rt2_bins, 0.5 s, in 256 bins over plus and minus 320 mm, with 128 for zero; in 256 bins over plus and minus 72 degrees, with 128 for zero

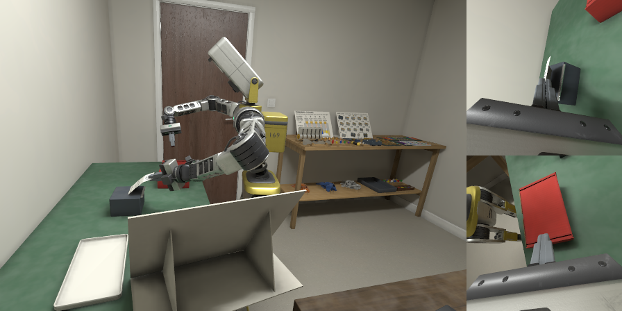R 438 -213 162, -22 60 -77, 98 13 -18, 0. L 425 241 142, 88 -38 -29, -33 -6 -94, 0. Base. Camera 157 1174 517, -4 -96 -28, -100 3 6

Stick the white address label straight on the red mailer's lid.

0 128 128 128 128 128 128 255 126 127 136 128 128 128 255 128 128 128
